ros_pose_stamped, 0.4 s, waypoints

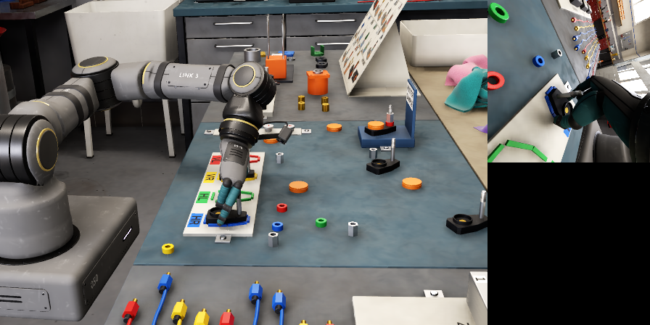R 361 70 20, -31 -2 -95, 8 -100 0, 23, tips 13 15 105, 12 64 105, 5 38 52. Base. Camera 557 -836 469, -16 92 -37, 99 16 -4
pose: {position: {x: 0.3613, y: 0.0700, z: 0.0200}, orientation: {x: 0.987, y: 0.039, z: -0.158, w: 0.005}}
gripper: {position: 0.0234}
thumb: {thumb_x: 0.0125, thumb_y: 0.0147, thumb_z: 0.1046}
index: {index_x: 0.0120, index_y: 0.0636, index_z: 0.1048}
middle: {middle_x: 0.0052, middle_y: 0.0378, middle_z: 0.0523}
base: {forward: 0.0000, left: 0.0000, turn_left: 0.000}

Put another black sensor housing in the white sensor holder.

pose: {position: {x: 0.3612, y: 0.0700, z: 0.0197}, orientation: {x: 0.987, y: 0.043, z: -0.157, w: 0.008}}
gripper: {position: 0.0314}
thumb: {thumb_x: 0.0126, thumb_y: 0.0088, thumb_z: 0.1046}
index: {index_x: 0.0130, index_y: 0.0687, index_z: 0.1052}
middle: {middle_x: 0.0052, middle_y: 0.0372, middle_z: 0.0603}
